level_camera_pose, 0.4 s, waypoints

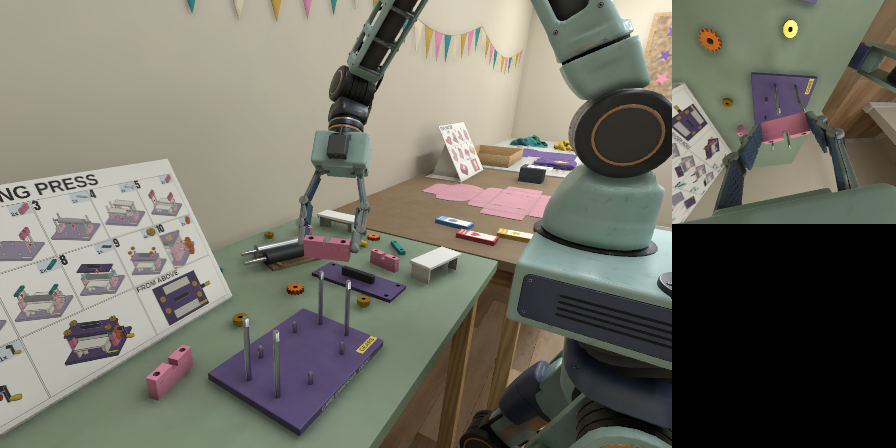R -4 234 607, -12 84 -52, 98 0 -22, 75. Base. Camera 1203, 1 33 95, 100 -3 0
R499559402488584448598500478075 B500500500

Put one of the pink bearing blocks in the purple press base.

R504561397461571441583500445066
